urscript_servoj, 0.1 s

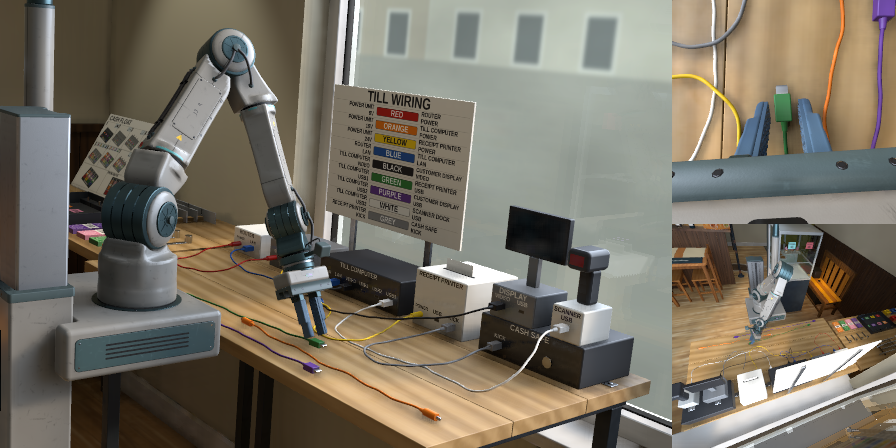R joints -30 36 -44 144 -50 2 125, 370 -149 851, 6 -45 -89, -99 -15 1, 26. Torso joints 520. Base. Camera -694 -1531 1410, 61 77 -19, 79 -61 7
servoj([-0.5253, 0.6320, -0.7667, 2.5077, -0.8662, 0.0416, 2.1783])
rq_move(195)
set_torso([0.520])
set_base([0.000, 0.000, 0.0000])

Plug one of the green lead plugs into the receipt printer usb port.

servoj([-0.5242, 0.6782, -0.7689, 2.5016, -0.8543, 0.0016, 2.1841])
